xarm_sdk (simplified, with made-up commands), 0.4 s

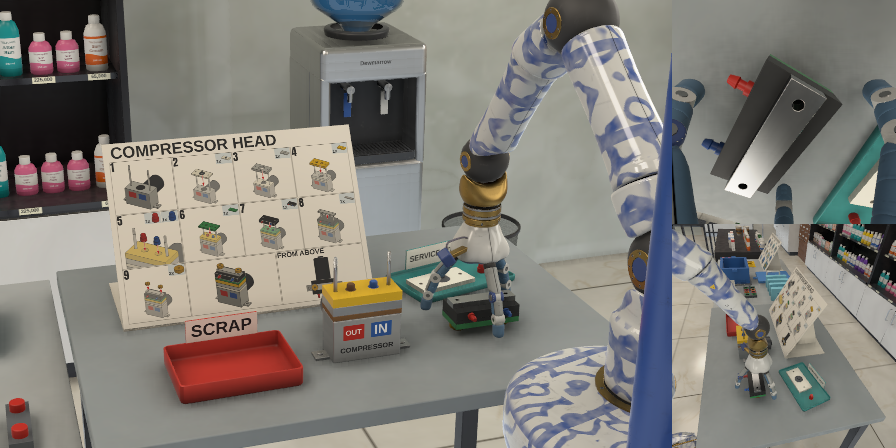R 500 -71 27, 0 0 -100, 97 -25 1, 142, tips 0 -81 146, 70 41 147, -70 41 147. Base. Camera -753 1001 797, 79 -50 -36, -54 -84 1
arm.set_servo_cartesian([500.0, -70.6, 26.9, 179.7, 0.2, 75.3])
arm.set_gripper_position(850)
arm.move_thumb(0.0, -81.2, 146.5)
arm.move_index(69.9, 40.5, 146.7)
arm.move_middle(-70.3, 40.6, 146.6)
base.move(0.0, 0.0, 0.0)

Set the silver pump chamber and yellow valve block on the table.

arm.set_servo_cartesian([500.0, -70.5, 86.8, 179.7, 0.2, 75.3])
arm.set_gripper_position(674)
arm.move_thumb(0.0, -64.3, 146.5)
arm.move_index(53.7, 30.4, 147.0)
arm.move_middle(-54.0, 31.3, 147.0)
base.move(-0.2, 0.0, 0.0)
